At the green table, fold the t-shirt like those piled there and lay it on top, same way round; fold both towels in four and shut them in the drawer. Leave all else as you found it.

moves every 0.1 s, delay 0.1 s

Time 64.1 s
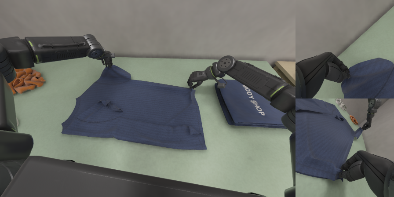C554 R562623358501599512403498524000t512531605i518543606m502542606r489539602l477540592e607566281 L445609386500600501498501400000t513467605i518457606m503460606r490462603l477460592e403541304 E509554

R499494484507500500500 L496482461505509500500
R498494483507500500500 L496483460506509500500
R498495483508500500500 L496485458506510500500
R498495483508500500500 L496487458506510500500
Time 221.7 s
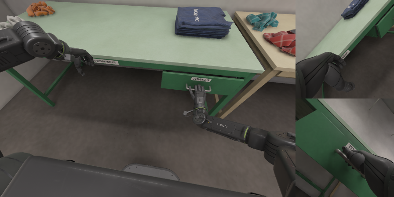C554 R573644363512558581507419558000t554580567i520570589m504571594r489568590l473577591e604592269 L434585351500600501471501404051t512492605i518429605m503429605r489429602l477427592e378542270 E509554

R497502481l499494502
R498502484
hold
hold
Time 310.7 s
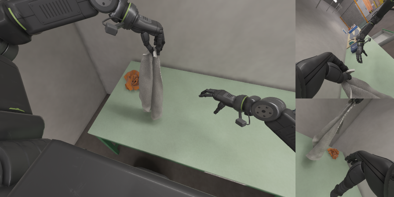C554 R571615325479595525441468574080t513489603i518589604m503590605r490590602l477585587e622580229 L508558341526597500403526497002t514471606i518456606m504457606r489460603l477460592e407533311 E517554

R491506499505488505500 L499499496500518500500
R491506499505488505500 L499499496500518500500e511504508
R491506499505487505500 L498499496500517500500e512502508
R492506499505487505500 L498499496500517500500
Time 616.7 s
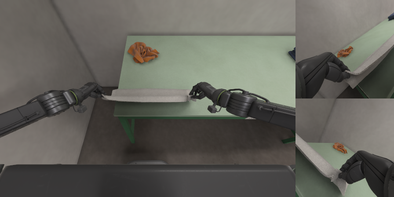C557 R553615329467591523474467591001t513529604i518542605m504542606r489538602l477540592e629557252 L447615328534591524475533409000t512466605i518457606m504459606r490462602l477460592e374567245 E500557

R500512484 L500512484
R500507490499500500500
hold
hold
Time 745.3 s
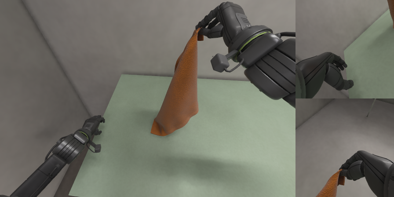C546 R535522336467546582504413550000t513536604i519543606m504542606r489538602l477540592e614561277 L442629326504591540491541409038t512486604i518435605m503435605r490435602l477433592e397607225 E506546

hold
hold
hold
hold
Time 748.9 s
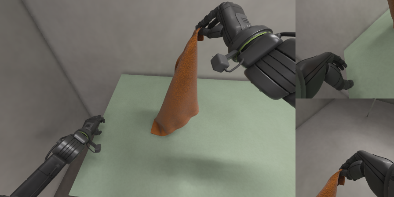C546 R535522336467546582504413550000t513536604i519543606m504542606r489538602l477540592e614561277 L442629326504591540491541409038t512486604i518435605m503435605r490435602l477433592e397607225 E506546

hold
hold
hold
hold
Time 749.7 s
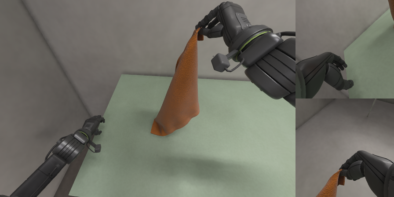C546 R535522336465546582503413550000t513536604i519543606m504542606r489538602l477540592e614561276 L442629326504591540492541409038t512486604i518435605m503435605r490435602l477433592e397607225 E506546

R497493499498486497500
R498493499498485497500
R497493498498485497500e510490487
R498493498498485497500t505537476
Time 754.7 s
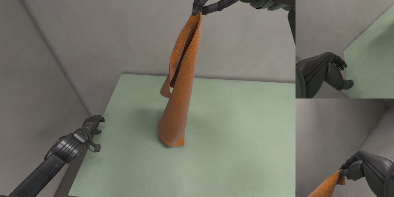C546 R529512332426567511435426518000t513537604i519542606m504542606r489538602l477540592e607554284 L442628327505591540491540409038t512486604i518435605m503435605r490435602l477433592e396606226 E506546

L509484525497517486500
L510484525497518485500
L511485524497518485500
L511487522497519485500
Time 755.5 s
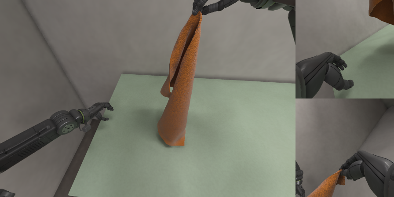C546 R529512332427567511435426518000t513537604i519542606m504542606r489538602l477540592e608554284 L451621340544587523468539414038t513486604i518435605m503435605r490435602l477433592e380583251 E506546

L509494519494513491500e510501529
L513495517493514491500
L516495516493515490500
L517495515493516491500
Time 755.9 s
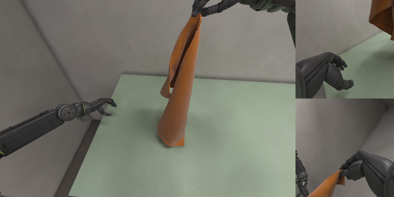C546 R529513332427567511435426518000t513537604i519542606m504542606r489538602l477540592e608554284 L454620346554583510459536416038t513486604i518435605m503435605r490435602l477433592e381581261 E506546

L517495514493516491500
L517496513493516491500
L517497511493515491500
L517498510493515491500
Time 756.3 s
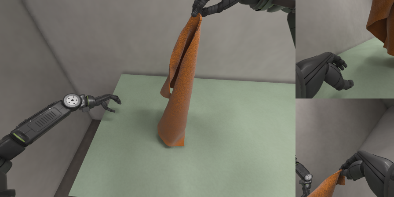C546 R529513332427567511435426518000t513537604i519542606m504542606r489538602l477540592e608554284 L459619351563578493449534421038t513486604i518435605m503435605r490435602l477433592e389590269 E506546

L516498509494514492500
L512499506496510494500
hold
L503499500
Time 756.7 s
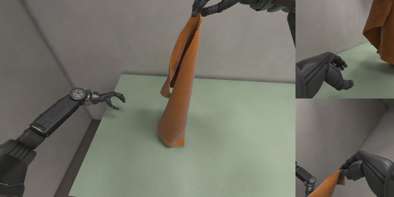C546 R529513332427567511435426518000t513537604i519542606m504542606r489538602l477540592e608554283 L464618354567571478440534427038t513486604i518435605m503435605r490435602l477433592e397594277 E506546

L501499499
hold
hold
hold
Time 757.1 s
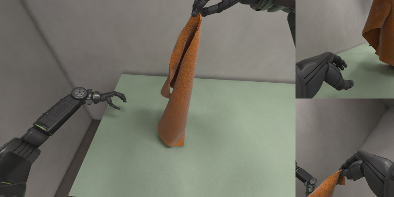C546 R529513332427567511435426518000t513537604i519542606m504542606r489538602l477540592e608554284 L465618354568570477440535428038t513486604i518435605m503435605r490435602l477433592e398595278 E506546

hold
hold
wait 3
R497499496500498500500 L501498498498502501500
R493499493500496499500 L501497496497504501500
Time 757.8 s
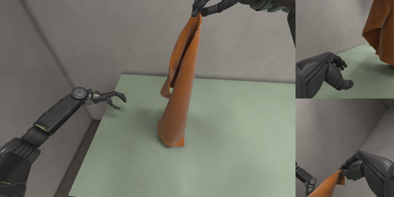C546 R529513332427567511435426518000t513537604i519542606m504542606r489538602l477540592e608554284 L465618354568570477440534428038t513486604i518435605m503435605r490435602l477433592e398595278 E506546

R490499491500494498500 L501495495495506501500
R489499490500493497500 L501495495495507501500
R489498489500493497500 L502495495495507502500
R489498489500493497500 L502495495495507502500
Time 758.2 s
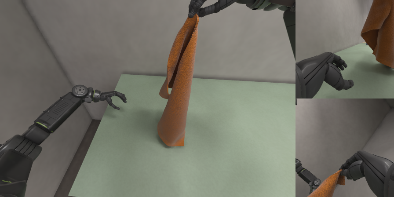C546 R526513329427569507433427514000t513537604i519542606m504542606r489538602l477540592e606554285 L465617352565569469435530430038t513486604i518435605m503435605r490435602l477433592e399594280 E506546

R489498489500493497500 L503494494495507502500
R489498489499493497500 L502494494495507501500
R489499489499493498500 L502494494495506501500
R489499489499493498500 L503495494495506501500
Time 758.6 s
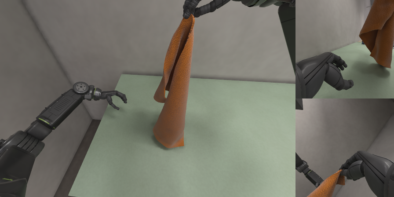C546 R522513326429571501430430509000t513537604i519542606m504542606r489538602l477540592e604552287 L465616351561568461429525434038t513486604i518435605m503435605r490435602l477433592e400592283 E506546

R489499488500493498500 L503495494495506502500e504492510
R489499488500493497500 L503495493495507502500e503490511
R489499488500493497500 L503494494495507502500e503489511
R488499488500493497500 L503494493495507502500e503490511
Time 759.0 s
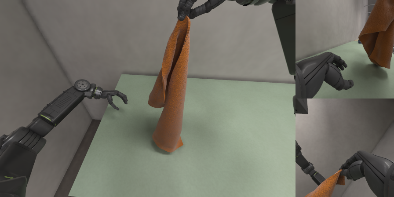C546 R519513323431573495427432504000t513537604i519542606m504542606r489538602l477540592e601551289 L466615349557567453424520438038t513486604i518435605m503435605r490435602l477433592e401591285 E506546

R488499488500493497500 L503494493495506502500e503491510
R489499488500493497500 L503494493495506502500e503491509
R489499488500492498500 L503494493495506502500e503491509
R489498488500492498500 L504494492495506502500e503491509
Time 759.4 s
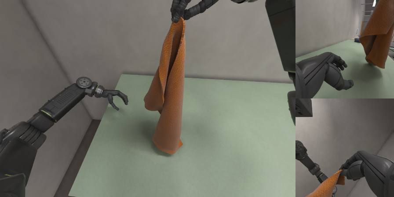C546 R515513319434575490425434499000t513537604i519542606m504542606r489538602l477540592e598550291 L467613347552565445420515442038t513486604i518435605m503435605r490435602l477433592e402587288 E506546

R489499488500493497500 L504494492495506502500e503490509
R489499488501493497500 L504494492495506502500e504491508
R489499488501493497500 L504494492495506502500e504491508
R489500488501493498500 L505494491495506503500e504491508
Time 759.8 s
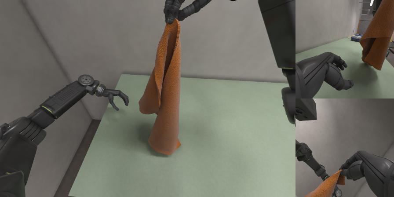C546 R512513316437577486423436493000t513537604i519542606m504542606r489538602l477540592e595549293 L468611344547563438416511447038t513486604i518435605m503435605r490435602l477433592e402584290 E506546

R488500488500493498500 L505494491495506503500e503490508
R488500488500493497500 L505493491495506502500e503489508
R488499487500493497500 L506493491495506502500e503487509
R489499487501493497500 L506493491495506502500e503485509
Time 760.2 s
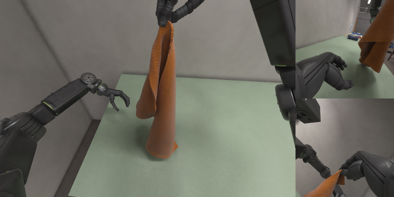C546 R508513312441578481422438487000t513537604i519542606m504542606r489538602l477540592e592547295 L469609342541561432413506452038t513486604i518435605m503435605r490435602l477433592e403581292 E506546

R489500487501493498500 L506493490495505503500e502483510
R490500487501493498500 L505494491496505502500e502482509
R493500490500495498500 L504495493497504502500
hold
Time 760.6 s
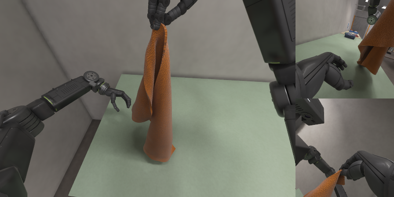C546 R505513309445580478422441480000t513537604i519542606m504542606r489538602l477540592e589546297 L471607339536558427410501457038t513486604i518435605m503435605r490435602l477433592e403576295 E506546

hold
R500499498
hold
hold
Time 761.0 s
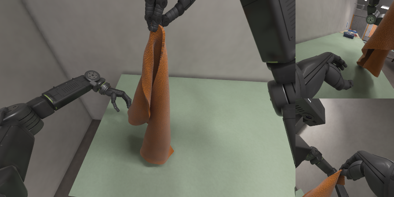C546 R504513308446581476422441479000t513537604i519542606m504542606r489538602l477540592e588546297 L471607338534557426409500458038t513486604i518435605m503435605r490435602l477433592e403575296 E506546

hold
hold
L501499498
hold
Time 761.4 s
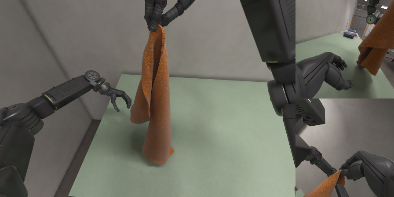C546 R504513308446581476422441479000t513537604i519542606m504542606r489538602l477540592e587546298 L471607338534557426409500458038t513486604i518435605m503435605r490435602l477433592e403574296 E506546

hold
hold
E500502
E500515
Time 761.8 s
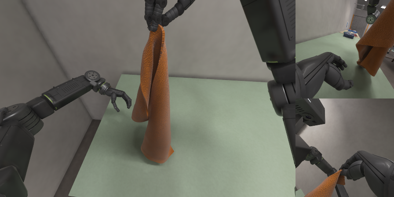C546 R504513308446581476422441479000t513537604i519542606m504542606r489538602l477540592e587546298 L471607338534557426409500458038t513486604i518435605m503435605r490435602l477433592e403575296 E506546

E500537
E500555
E500556
hold
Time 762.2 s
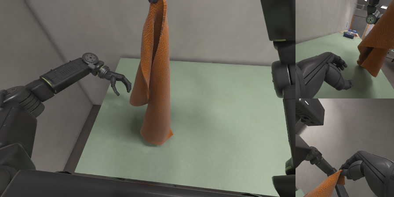C555 R504510310446581476422441479000t513537604i519542606m504542606r489538602l477540592e587543300 L471604340534557426409500458038t513486604i518435605m503435605r490435602l477433592e403572298 E506555

hold
hold
hold
hold
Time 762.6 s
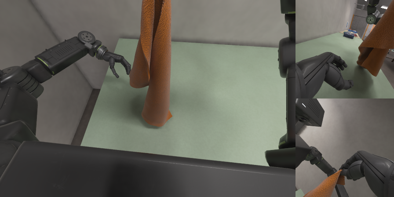C560 R504509311446581476422441479000t513537604i519542606m504542606r489538602l477540592e587541301 L471602342534557426409500458038t513486604i518435605m503435605r490435602l477433592e403570300 E506560

hold
hold
hold
hold
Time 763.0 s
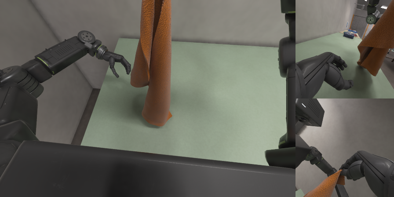C560 R504509311446581476422441479000t513537604i519542606m504542606r489538602l477540592e587541301 L471602342534557426409500458038t513486604i518435605m503435605r490435602l477433592e403570300 E506560

hold
hold
hold
hold
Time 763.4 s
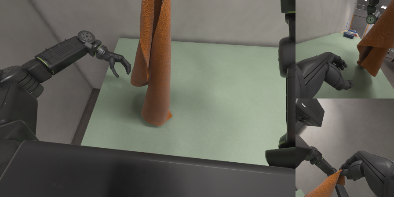C560 R504509311446581476422441479000t513537604i519542606m504542606r489538602l477540592e587541301 L471602342534557426409500458038t513486604i518435605m503435605r490435602l477433592e403570300 E506560

hold
hold
hold
hold
hold
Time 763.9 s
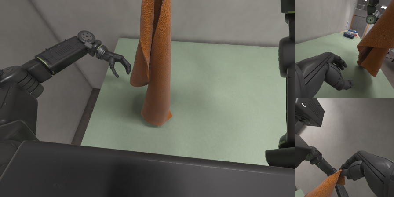C560 R504509311446581476422441479000t513537604i519542606m504542606r489538602l477540592e587541301 L471602342534557426409500458038t513486604i518435605m503435605r490435602l477433592e403570300 E506560

hold
hold
hold
hold
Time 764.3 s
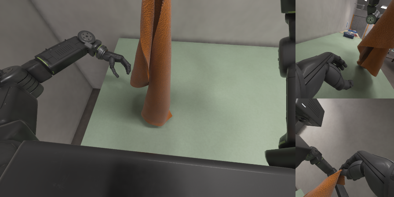C560 R504509311446581476422441479000t513537604i519542606m504542606r489538602l477540592e587541301 L471602342534557426409500458038t513486604i518435605m503435605r490435602l477433592e403570300 E506560

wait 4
L508503496499500498500t500502500i500498500m500498500r500498500l500498500
L517507494498500496500t500503500i500497500m500497500r500497500l500497500
L523510492497501495500
L525511491497501494500
L526511491497501494500
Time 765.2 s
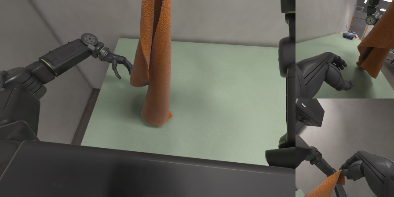C560 R504509311446581476422441479000t513537604i519542606m504542606r489538602l477540592e587541301 L475604341536555424409502459043t512488604i518433605m503433605r490433602l477430592e405572300 E506560

L525510490496501494500
L525509490496501494500
L524507490496501494500
L523507490497501495500e512509504
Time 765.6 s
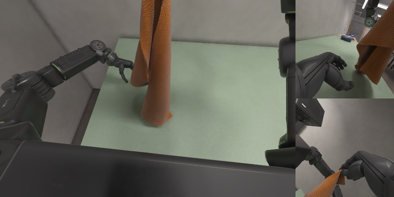C560 R504509311446581476422441479000t513537604i519542606m504542606r489538602l477540592e587541301 L483607338538550422409506460044t512489604i518432605m503432605r490432602l477430592e408577301 E506560

L523506490497501496500
L522505490497502496500
L522505490497502496500
L521504489497502496500
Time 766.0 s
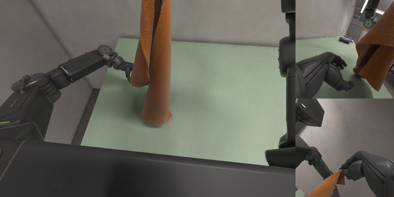C560 R504508311446581476422441479000t513537604i519542606m504542606r489538602l477540592e587541301 L490609336539545420408510461044t512489604i518432605m503432605r490432602l477430592e412579302 E506560

L521504489496502496500
L519503488496502496500
L518502489497502496500
L513501492498501497500
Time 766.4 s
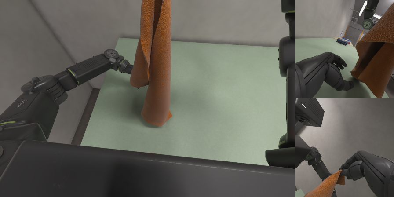C560 R504508311446581476422441479000t513537604i519542606m504542606r489538602l477540592e587541301 L496610333539540417408512463044t512489604i518432605m503432605r490432602l477430592e416582302 E506560

L508501495
hold
hold
hold
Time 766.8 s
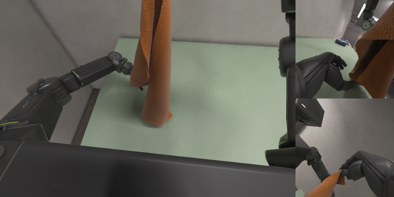C560 R504508311446581476422441479000t513537604i519542606m504542606r489538602l477540592e587541301 L500611331539537416408514463044t512489604i518432605m503432605r490432602l477430592e418584302 E506560

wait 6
L503501492
L507504485
L509506480
L509506479
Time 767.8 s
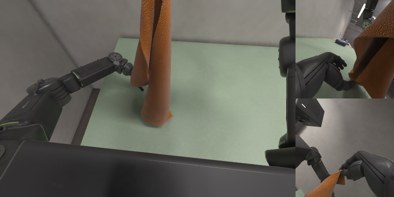C560 R504508311446581476422441479000t513537604i519542606m504542606r489538602l477540592e587541301 L500611329539537416408514463044t512489604i518432605m503432605r490432602l477430592e417585301 E506560

L508506480e496503495
L506504481
L504503482
L503502483
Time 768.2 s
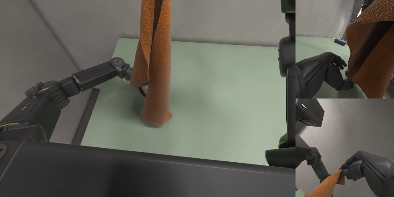C560 R504509311446581476422441479000t513537604i519542606m504542606r489538602l477540592e587541301 L503614323539537416408514463044t512489604i518432605m503432605r490432602l477430592e415586300 E506560

L502502485
L501501486
L500501487
L500501487
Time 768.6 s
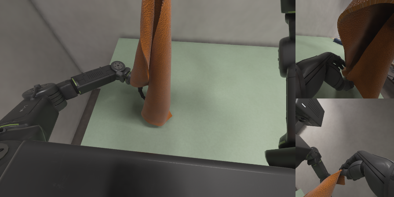C560 R504509311446581476422441479000t513537604i519542606m504542606r489538602l477540592e587541301 L504615319539537416408514463044t512489604i518432605m503432605r490432602l477430592e413587298 E506560

L500500488
L500500489
hold
hold
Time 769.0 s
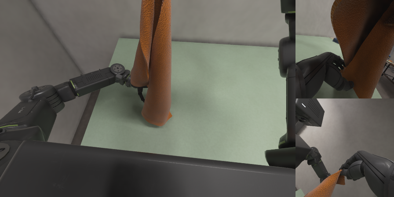C560 R504509312446581476422441479000t513537604i519542606m504542606r489538602l477540592e587541301 L504615315539537416408514463044t512489604i518432605m503432605r490432602l477430592e411587296 E506560

hold
hold
hold
hold
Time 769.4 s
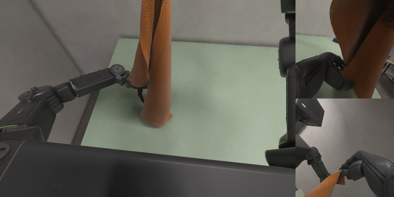C560 R504509312446581476422441479000t513537604i519542606m504542606r489538602l477540592e587541301 L504615314539537416408514463044t512489604i518432605m503432605r490432602l477430592e411588296 E506560

hold
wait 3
L499500504t500495500i500504500m500504500r500504500l500505500
L498501508t500494500i500505500m500505500r500505500
L498501512m500505500r500505500l500505500
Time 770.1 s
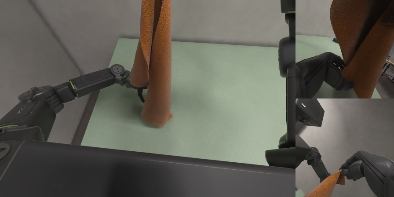C560 R504509312446581476422441479000t513537604i519542606m504542606r489538602l477540592e587541301 L504615315539537416408514463043t512488604i518433605m503433605r490433602l477431592e411588296 E506560

L499502513t500496500i500504500m500505500r500505500l500505500
L499501511t500496500i500504500m500505500r500504500
L500501510i500502500m500501500r500505500l500505500
L500501508t501484496i500508498m500504499r500505500l500505500
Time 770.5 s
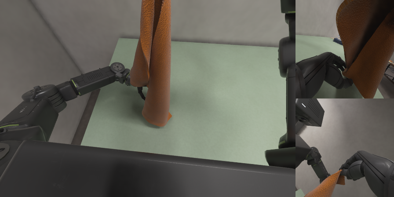C560 R504509312446581476422441479000t513537604i519542606m504542606r489538602l477540592e587541301 L503616319539537416408514463030t513482604i518439605m503440605r490440602l477438592e413588297 E506560

L502501506t500498500i500501500m500501500r500501500l500501500
L502502504t501487497i500507499m500505499r500503500l500503500
L503501503t500507502i500498502m500499501r500498500l500498500
Li500498501r500498500l500498500
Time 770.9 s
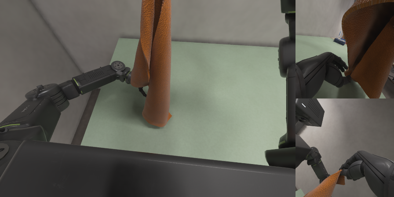C560 R504509311446581476422441479000t513537604i519542606m504542606r489538602l477540592e587541301 L503616321539537416408514463018t513474603i518443605m503443605r490443602l477441592e415588298 E506560

hold
hold
L500500498
L499500496
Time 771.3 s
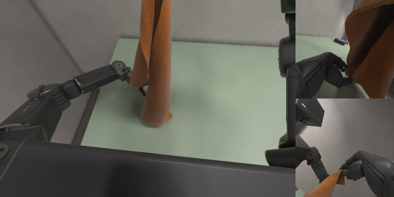C560 R504509311446581476422441479000t513537604i519542606m504542606r489538602l477540592e587541301 L504616322539537416408514463025t513479605i518442606m503441606r490441602l477440592e416588299 E506560

L499500492e496498500
L498500488
L498499484
L498499482
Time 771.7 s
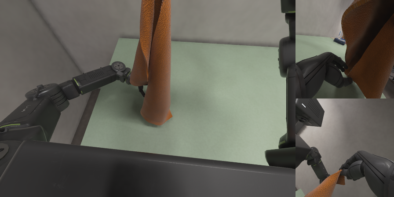C560 R504509311446581476422441479000t513537604i519542606m504542606r489538602l477540592e587541301 L504617320539537416408514463026t513480605i518442606m503441606r490441602l477440592e414587298 E506560

L498500483
L498500486
L498500489
L499499491
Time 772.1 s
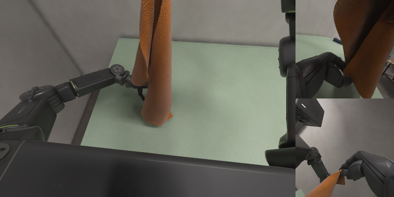C560 R504508311446581476422441479000t513537604i519542606m504542606r489538602l477540592e587541301 L503616315539537416408514463026t513480605i518442606m503441606r490441602l477440592e411588296 E506560

L499500493
hold
hold
L500499498
